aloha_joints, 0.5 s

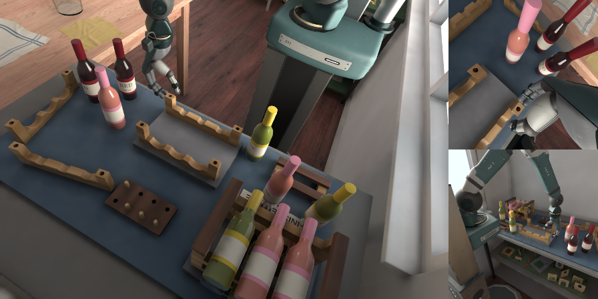R joints 42 37 114 28 45, 402 -258 921, -2 59 -80, 5 -80 -59, 42, tips 15 18 124, 24 75 125, 7 76 125. Torso joints 718. Base. Camera 839 97 1427, -56 -19 -81, -49 86 13
[0.727, 0.646, 1.998, 0.484, 0.793, 0.44, 0.015, 0.018, 0.124, 0.024, 0.075, 0.125, 0.007, 0.076, 0.125, 0.718, 0.000, 0.000, 0.000]

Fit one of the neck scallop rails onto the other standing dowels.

[0.609, 0.504, 2.228, 0.171, 0.432, 0.14, 0.017, 0.041, 0.120, 0.023, 0.059, 0.123, 0.006, 0.060, 0.123, 0.718, 0.000, 0.000, 0.000]
